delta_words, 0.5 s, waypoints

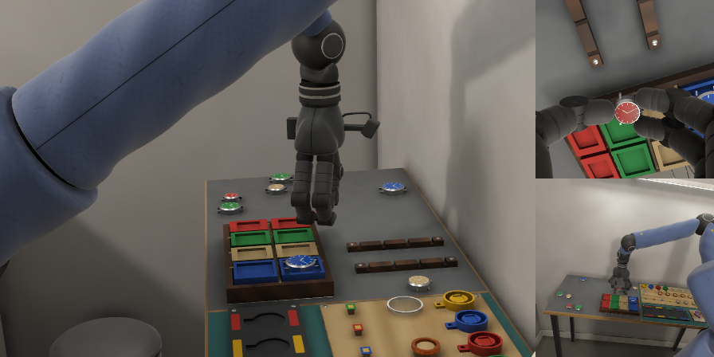R 61 482 1254, 0 100 -1, -29 -1 -96, 18, tips 0 -21 158, 15 19 159, -15 20 160. Base. Camera 550, -1 32 95, 100 5 0

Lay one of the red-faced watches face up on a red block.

R left 48 down 17 away 71 tipaway 1 ccw 16 close 15t500503498i500498499m500497498 B500500500
